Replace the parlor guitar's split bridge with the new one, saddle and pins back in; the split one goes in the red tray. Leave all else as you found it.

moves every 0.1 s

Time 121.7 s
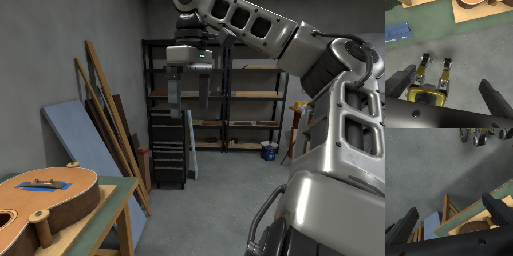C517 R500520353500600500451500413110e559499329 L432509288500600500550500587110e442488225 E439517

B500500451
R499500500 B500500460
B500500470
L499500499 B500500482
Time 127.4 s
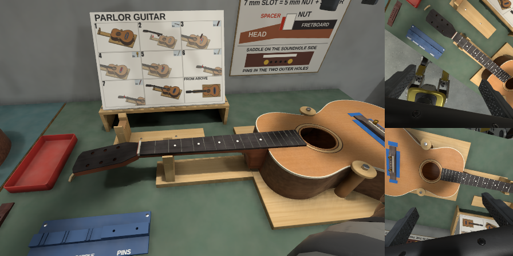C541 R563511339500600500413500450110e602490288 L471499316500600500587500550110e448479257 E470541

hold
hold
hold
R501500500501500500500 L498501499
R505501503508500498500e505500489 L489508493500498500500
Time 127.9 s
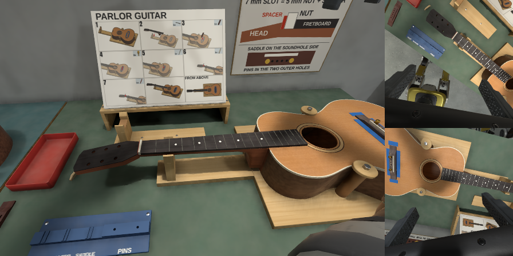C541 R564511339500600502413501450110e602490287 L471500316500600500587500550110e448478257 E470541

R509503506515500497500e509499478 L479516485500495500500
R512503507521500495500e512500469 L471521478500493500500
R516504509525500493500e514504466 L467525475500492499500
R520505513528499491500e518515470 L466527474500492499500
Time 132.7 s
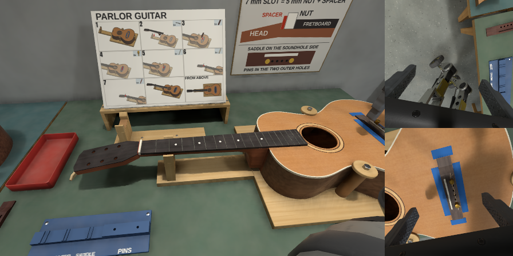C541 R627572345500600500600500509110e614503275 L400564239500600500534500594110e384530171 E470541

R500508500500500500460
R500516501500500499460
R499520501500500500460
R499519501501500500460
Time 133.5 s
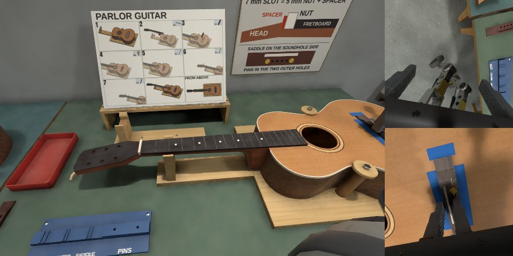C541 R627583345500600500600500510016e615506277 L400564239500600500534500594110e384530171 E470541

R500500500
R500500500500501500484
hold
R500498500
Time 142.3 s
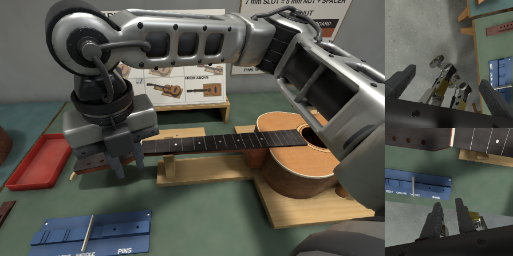C541 R476568303499600501588500547024e537524333 L400564239500600500534500594110e384530171 E470541

R558501527499486499500
R559501527499486498500
R559501527500487499500
R559501526500487499500
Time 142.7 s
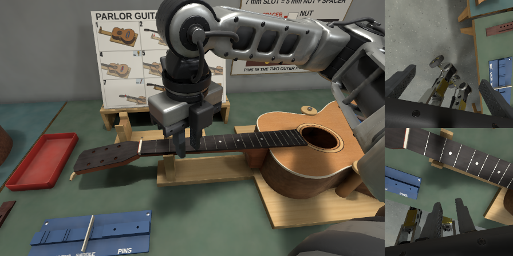C541 R501568314500600500577500563024e566528332 L400564239500600500534500594110e384530171 E470541

R560501524500486499500
R560501522500486499500
R561500521500486499500
R561500519500486499500
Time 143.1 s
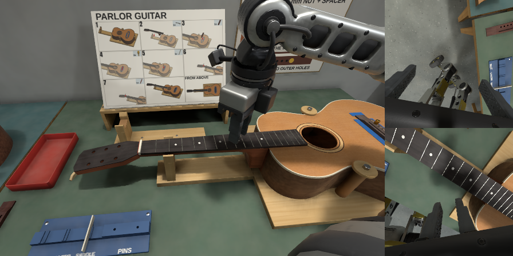C541 R528568324500600500562500578024e594530318 L400564239500600500534500594110e384530171 E470541

R561500516500486500500
R562500515500487500500
R563500513500487499500
R563500511500486499500e527501452
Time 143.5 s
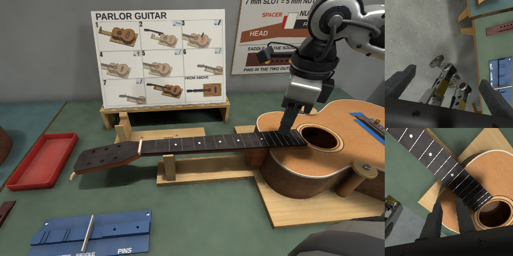C541 R555568330500600500546500589024e613529295 L400564239500600500534500594110e384530171 E470541

R563500509500486499500
R563500508500486500500
R563500507500486499500
R562500507500486499500
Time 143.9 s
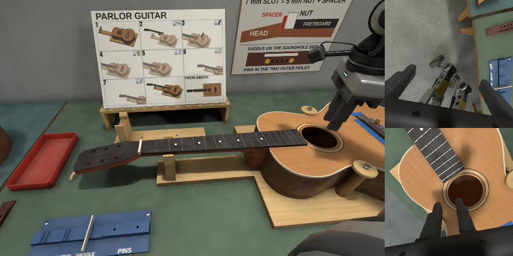C541 R582568333500600500527500596024e620530276 L400564239500600500534500594110e384530171 E470541

R563500507500486499500e504492474
R563500507500486500500e502485479
R563499508501486500500
R562499508501487499500
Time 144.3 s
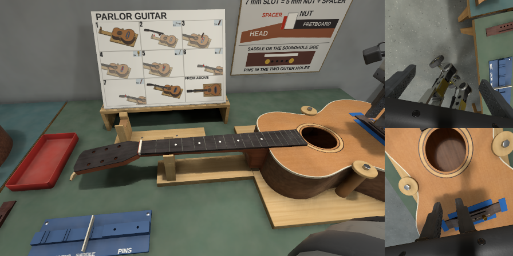C541 R610568336499600500506500600024e621526266 L400564239500600500534500594110e384530171 E470541

R560500508500487499500
R551505507500488499500
R537514505500491499500e500504505
R522520503500495499500
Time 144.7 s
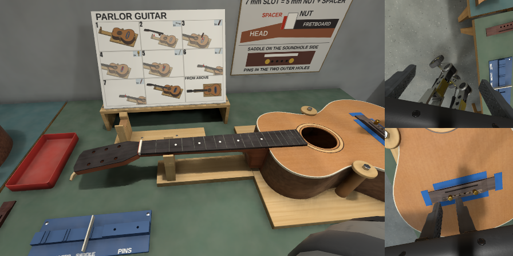C541 R630572338500600500492500600024e621526267 L400564239500600500534500594110e384530171 E470541

R508520503
R501514502
R499506501
hold
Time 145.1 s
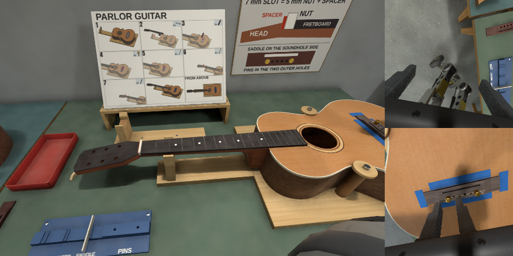C541 R631577339500600500491500600024e621526267 L400564239500600500534500594110e384530171 E470541

R500500500
hold
R500504500
R500511500
R500514500
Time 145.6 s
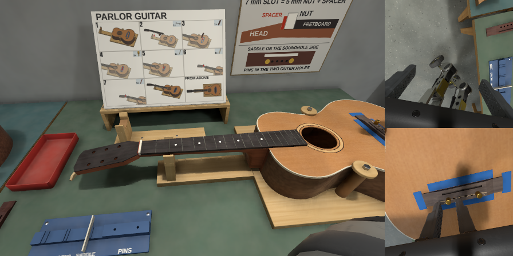C541 R631580339500600500491500600024e621526267 L400564239500600500534500594110e384530171 E470541

R500513500
R500509499
hold
hold
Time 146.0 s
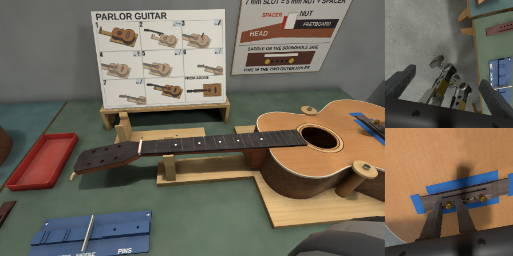C541 R631583338500600500491500600024e621527267 L400564239500600500534500594110e384530171 E470541

R500500501500500500476
hold
hold
hold
R500499500
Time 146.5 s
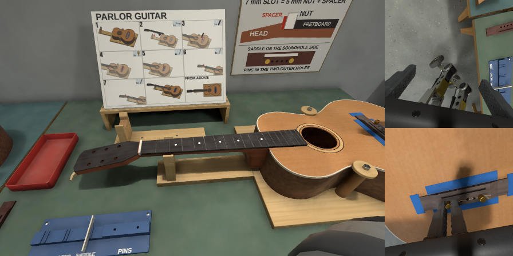C541 R631583338500600500491500600009e621527267 L400564239500600500534500594110e384530171 E470541

R500493500
R500486500
R500480499
R500478500e500502501
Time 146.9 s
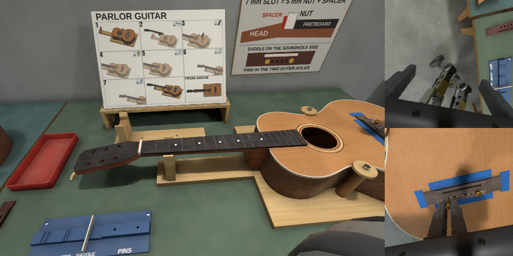C541 R631576338500600500491500600009e621526267 L400564239500600500534500594110e384530171 E470541

R500486500e500503502
hold
R500500500500500500500
hold
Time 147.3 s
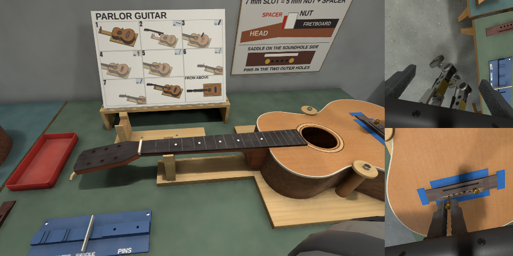C541 R631573338500600500491500600009e621526267 L400564239500600500534500594110e384530171 E470541

R498498501
R490489504
R479481510
R462485518
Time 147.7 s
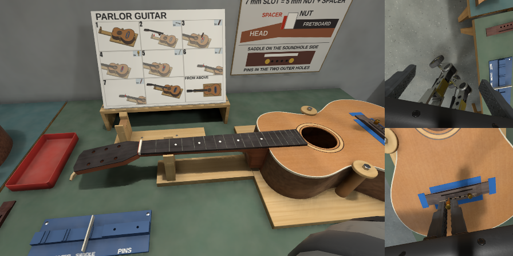C541 R624568342500600500491500600009e621526269 L400564239500600500534500594110e384530171 E470541

R448495525
R442500528
R440500527
R439500523
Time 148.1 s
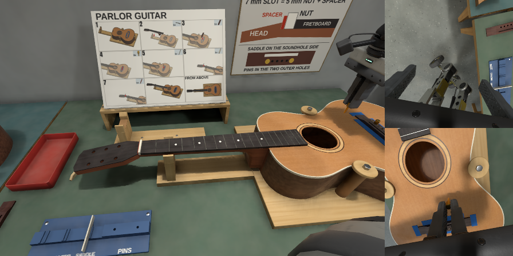C541 R599568353501600500491500600009e618526283 L400564239500600500534500594110e384530171 E470541

R438500518
R437500510
R436500501
R437500491
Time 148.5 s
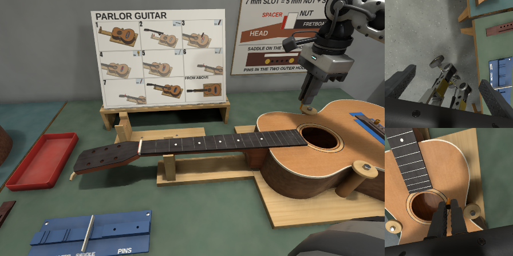C541 R571568356501600500491500600009e612529297 L400564239500600500534500594110e384530171 E470541

R438500483
R441500475
R444500469
R445500465e483502521 Le499500500
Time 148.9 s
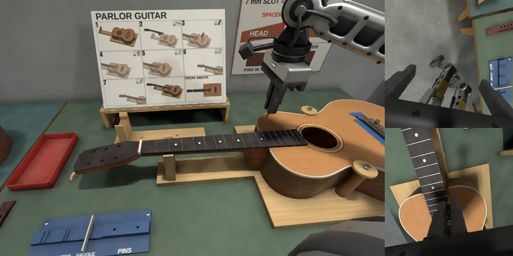C541 R546568344501600500491500600009e605531306 L400564239500600500534500594110e384530171 E470541

R446500464
R446500465
R445501465
R445500465
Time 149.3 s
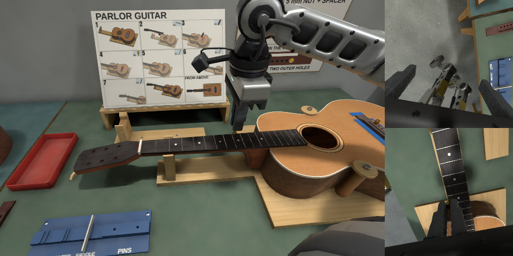C541 R522568329501600500491500600009e593533319 L400564239500600500534500594110e384529171 E470541

R446500464
R446500464e446492528
R445500465e442486523 Le500500499
R445500465500500501500e438481517
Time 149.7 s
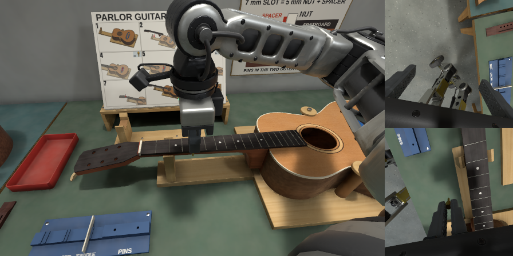C541 R498568313501600500491500600009e569531331 L400564239500600500534500594110e384529171 E470541

R446501465e436483511
R446501465e434488505
R446505466
R448517471
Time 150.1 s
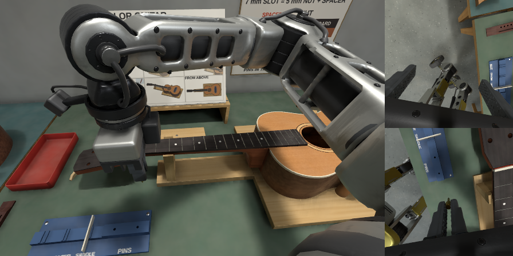C541 R475570298501600501490500600009e540525334 L400564239500600500534500594110e384529171 E470541

R452531477
R461543485
R470550491
R481548496
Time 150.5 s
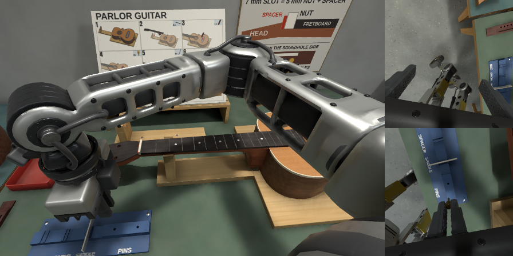C541 R459588292501600500491500600009e521533330 L400564239500600500534500594110e384529171 E470541

R491542499
R497532502
R499522502
R500511501
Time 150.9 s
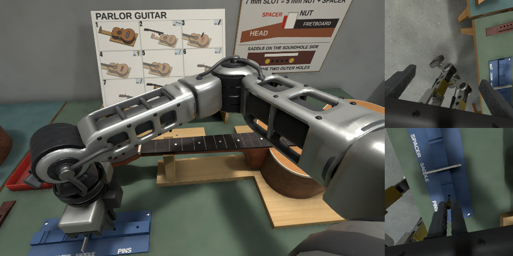C541 R458601292500600500491500600009e520541329 L400564239500600500534500594110e384530171 E470541

hold
hold
R500502501
R499504502
R499505502
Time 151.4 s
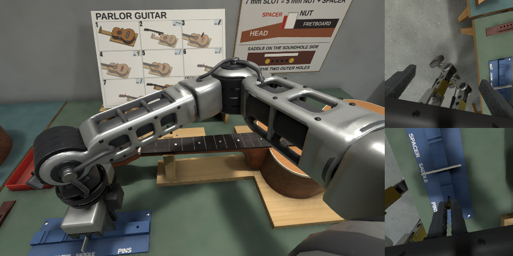C541 R458602292500600500491500600009e520542329 L400564239500600500534500594110e384530171 E470541

R500504500
R501504500
R501503500
R500502500
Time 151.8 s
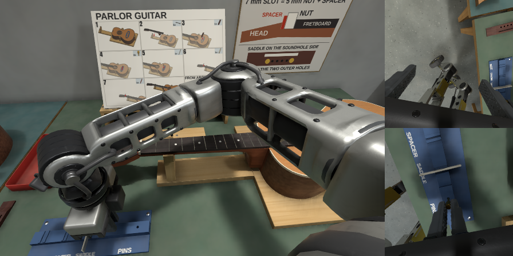C541 R458603292500600500491500600009e520543329 L400564239500600500534500594110e384530171 E470541

hold
R500500500
hold
R500501500
R500504500
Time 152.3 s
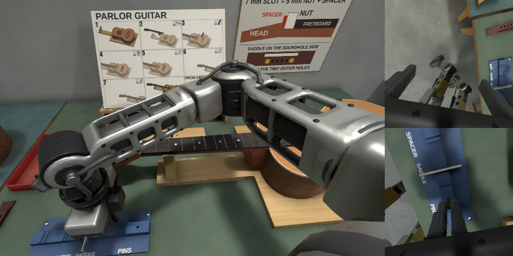C541 R458604292500600500491500600009e520543328 L400564239500600500534500594110e384530171 E470541

R500508500
R500509500
R500507500
hold
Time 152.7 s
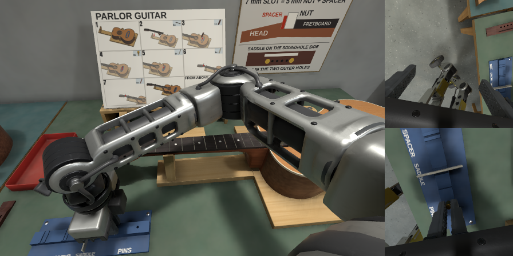C541 R458607292500600500491500600009e520544328 L400564239500600500534500594110e384530171 E470541

hold
R500502500500500500516
hold
hold
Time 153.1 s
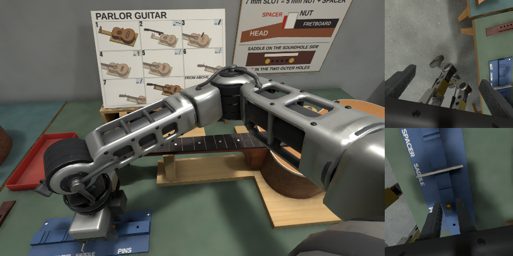C541 R458607292500600500491500600025e520545328 L400564239500600500534500594110e384530171 E470541

hold
R500490500
R500472501
R505456502
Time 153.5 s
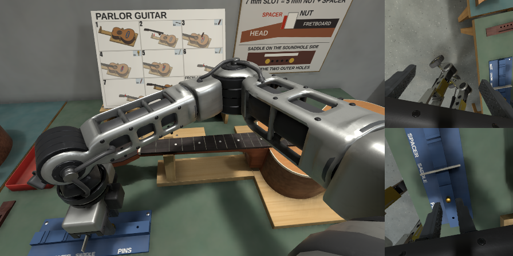C541 R458599292500600500491500600025e520542329 L400564239500600500534500594110e384530171 E470541

R513446504
R521443508
R527444511
R535453515
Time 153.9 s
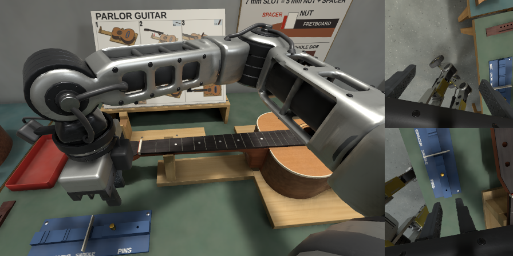C541 R468575296499600501491499600025e528530332 L400564239500600500534500594110e384530171 E470541

R545466521
R552480527
R555492530
R557499531e568502493
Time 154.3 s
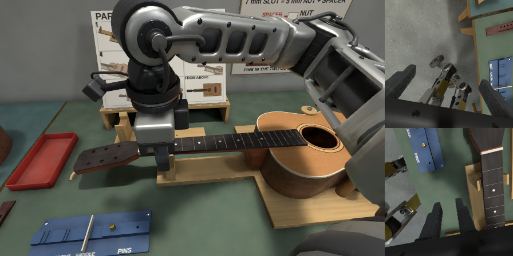C541 R490568308499600500491499600025e553526334 L400564239500600500534500594110e384530171 E470541

R557501530
R558501529
R559501528
R559500527
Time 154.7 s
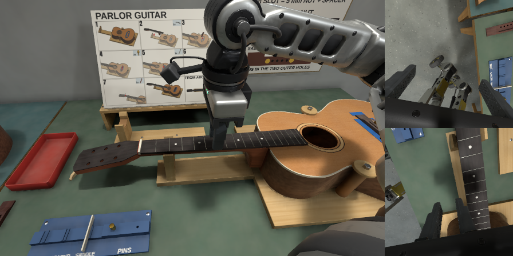C541 R515567320499600500491500600025e583528325 L400564239500600500534500594110e384529171 E470541

R559500525
R560501523
R561501522
R561500520
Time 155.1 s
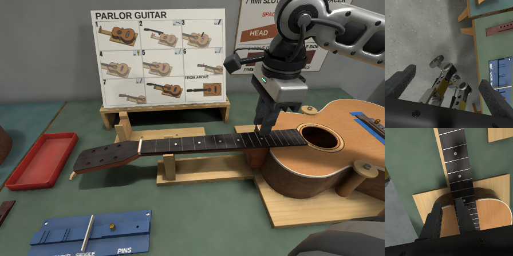C541 R542568330499600500491500600025e605530307 L400564239500600500534500594110e384529171 E470541

R561500517
R562500516
R562500516e519501463
R562500516
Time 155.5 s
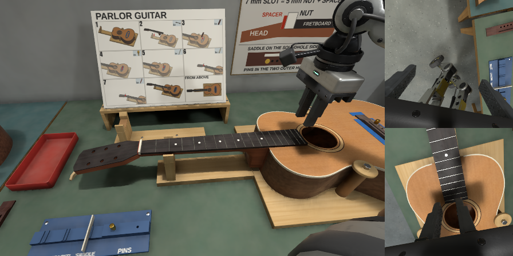C541 R569568337499600500491500600025e616530288 L400564239500600500534500594110e384530171 E470541

R562500515
R562500515500500499500
R561500516e504501487
R561500517e502502493
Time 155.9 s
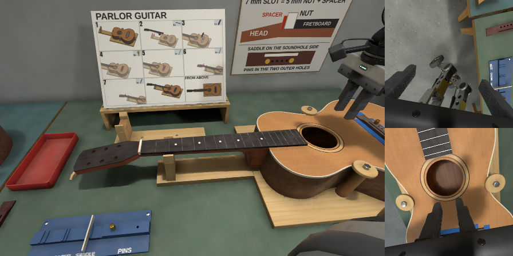C541 R596568343499600500491500600025e619530278 L400564239500600500534500594110e384530171 E470541

R562500516e500500500
R561500515e499499504
R558500516e497498510
R549505514e497499512
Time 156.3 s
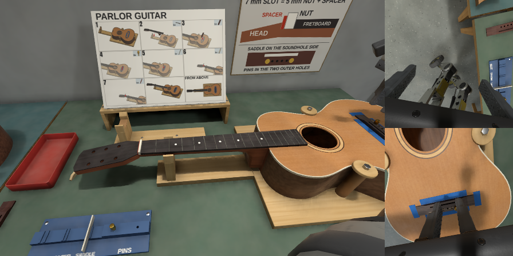C541 R622568350499600500491500600025e619530279 L400564239500600500534500594110e384530171 E470541

R536515510
R521520507
R508520504
R501515502
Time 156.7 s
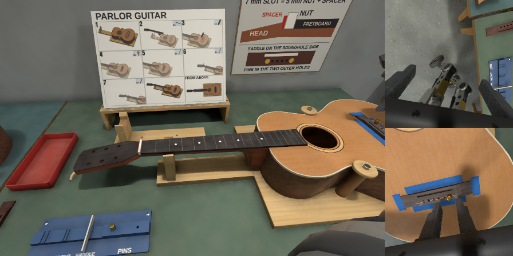C541 R630576352500600500491500600025e618530281 L400564239500600500534500594110e384530171 E470541

R499507501
hold
hold
hold
R499506501
